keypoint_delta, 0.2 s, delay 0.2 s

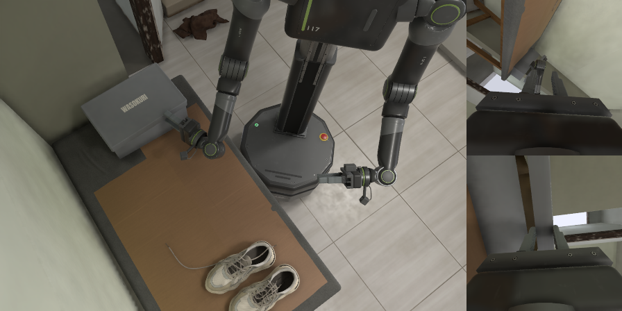R -215 1223 654, -80 0 60, 2 -100 4, 34. L 320 1231 427, -99 12 -1, -9 -82 -56, 30. Camera 1381, 1 92 38, 100 -2 0

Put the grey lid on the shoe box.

R497503508506490510507501509 L500500500
